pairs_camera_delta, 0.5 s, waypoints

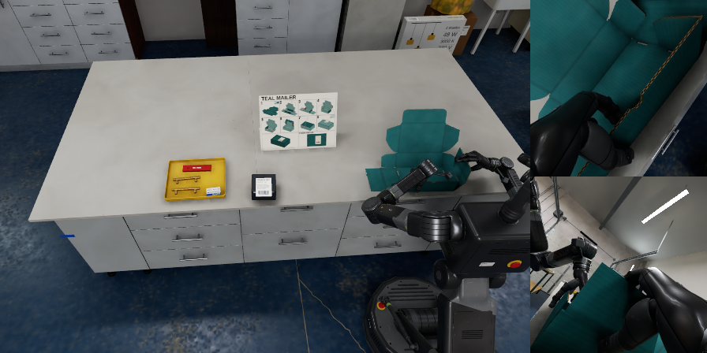R 970 -52 1828, -90 26 34, -43 -59 -68, 86, tips 15 -6 124, 24 99 125, 6 90 125, -10 40 62, -22 41 55. L 770 49 1858, -4 75 66, -31 62 -72, 47, tips 15 -14 125, 23 -76 125, 6 -76 125, -10 -41 64, -22 -39 59. Base. Camera 1466, 0 -65 -76

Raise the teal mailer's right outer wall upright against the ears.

R: position x=-10 y=-4 z=-4 rotation rx=+0.0 ry=-2.1 rz=+1.2 grip=+3 thumb thumb_x=+1 thumb_y=+1 thumb_z=+1 index index_x=+0 index_y=-1 index_z=+0 middle middle_x=+0 middle_y=+7 middle_z=+0 ring ring_x=+0 ring_y=+0 ring_z=+4 little little_x=+1 little_y=-2 little_z=+4 | L: position x=-1 y=+13 z=+6 rotation rx=-2.1 ry=-0.6 rz=+0.9 grip=-2 thumb thumb_x=+0 thumb_y=-1 thumb_z=+0 index index_x=+0 index_y=+3 index_z=+0 middle middle_x=+0 middle_y=+0 middle_z=+1 little little_x=+0 little_y=+0 little_z=-1 | base forward=+0 left=+0 turn_left=+0.0
